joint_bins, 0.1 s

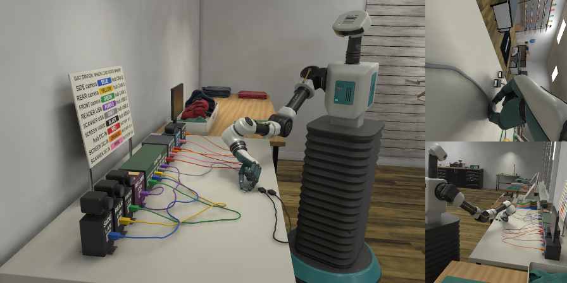R joints 52 6 58 53 -80 -120, 695 -153 814, 65 16 -74, -23 97 0, 6, tips 15 31 125, 15 61 127, 6 44 74, -10 41 66, -22 39 60. Torso joints 283. Base. Camera 1701 404 1325, -78 -56 -28, -59 81 2

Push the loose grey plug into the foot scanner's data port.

128 128 128 128 128 128 0 129 134 125 129 123 125 128 128 127 128 128 127 128 128 127 128 128 128 128
